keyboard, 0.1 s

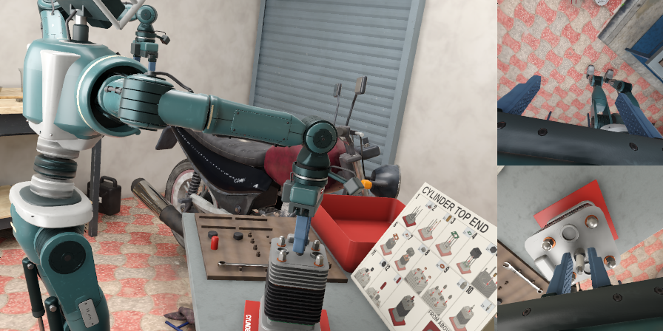R 143 386 926, 0 100 -1, -27 0 -96, 24. L -335 221 1822, 0 100 0, 57 0 -82, 110. Base. Camera 592, 3 26 97, 99 -12 0

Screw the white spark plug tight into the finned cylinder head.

R> e2 x13
